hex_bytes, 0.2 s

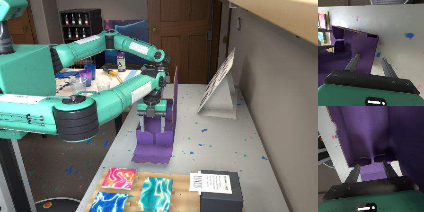R -34 518 921, 0 100 4, 99 0 -11, 69. L -4 503 1192, -6 84 -54, 10 54 83, 68. Base. Camera 598, -1 41 91, 100 2 0

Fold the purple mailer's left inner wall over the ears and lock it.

8008008008008008005CB80571592F8217F67FE6E8800800800
